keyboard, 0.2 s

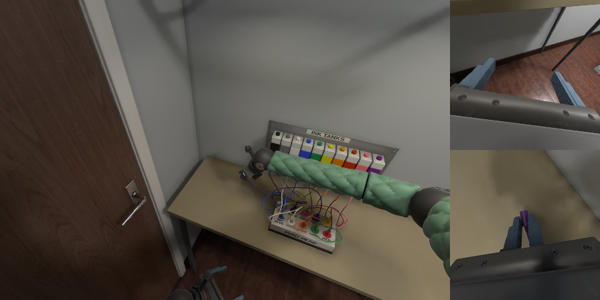R 91 755 692, -31 87 38, 77 -1 64, 13. L 21 859 271, 74 50 45, 52 0 -85, 100. Base. Camera 1672, 0 65 76, 100 0 0

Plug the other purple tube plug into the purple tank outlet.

R> d5 r41 s19 e4 x13
